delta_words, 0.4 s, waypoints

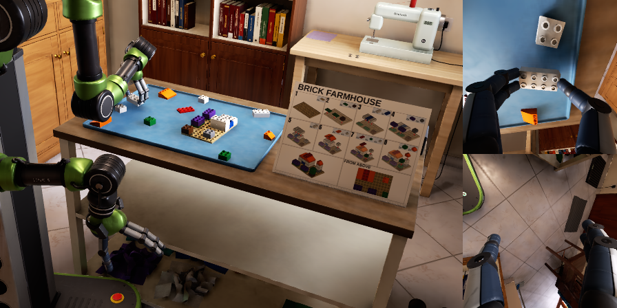R -182 815 915, 51 86 -5, 85 -52 -7, 126, tips 0 -75 146, 12 74 147, -12 74 147. L -326 767 1784, 4 98 17, -80 -7 59, 57, tips 0 36 144, 12 -38 147, -12 -38 146. Base. Camera 817, 3 49 87, 100 -7 0

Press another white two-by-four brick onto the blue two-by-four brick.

R near 1 tipaway 0i500500500m500500500 L right 68 up 28 near 26 tipaway 22 ccw 32 tipright 24 close 15t500470491i500528493m500526494 B500500500
